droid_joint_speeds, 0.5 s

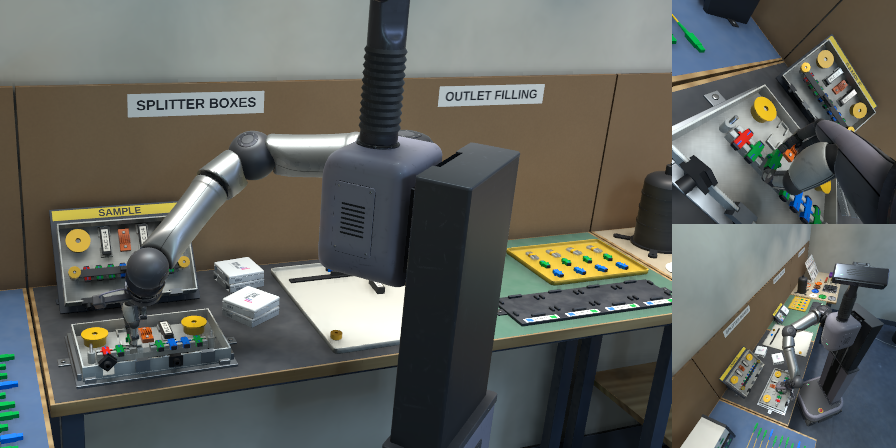R joints 88 -9 58 78 65 84 -44, 467 109 56, 0 0 -100, 77 -64 0, 17, tips 13 19 105, 13 59 105, 6 38 53, -8 35 47. Torso joints 834. Base. Camera -512 1246 857, 42 -83 -36, -88 -47 6

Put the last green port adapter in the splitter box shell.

[-0.03, -0.02, -0.03, -0.03, -0.01, 0.01, 0.01, 0.98, 0.000, 0.000, 0.000, 0.000, 0.000, 0.000, 0.000, 0.000, 0.000, 0.000, 0.000, 0.000, 0.000, 0.000, 0.000, 0.000]
